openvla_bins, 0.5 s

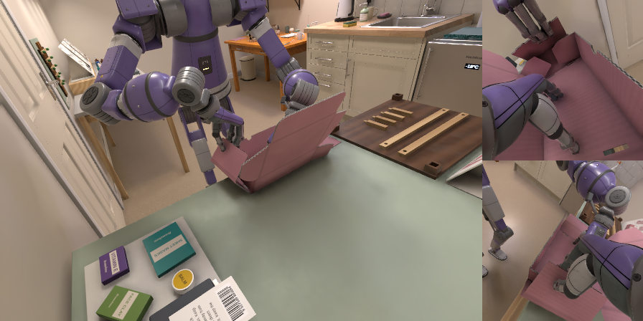R -37 -43 731, 3 87 50, 85 -29 45, 2, tips 16 29 123, 21 47 125, 3 44 124, -12 46 121. L 129 -3 807, 14 83 55, 77 -44 47, 91, tips 14 5 125, 21 -101 125, 5 -101 124, -12 -101 121. Base. Camera 1261, -14 -82 -56

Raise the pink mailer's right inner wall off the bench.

130 131 131 125 126 131 0 128 128 128 128 127 127 128 130 129 128 128 128 128 128 128 128 128 128 246 128 128 128 128 128 128 128 128 128 128 128 128 128 128 128
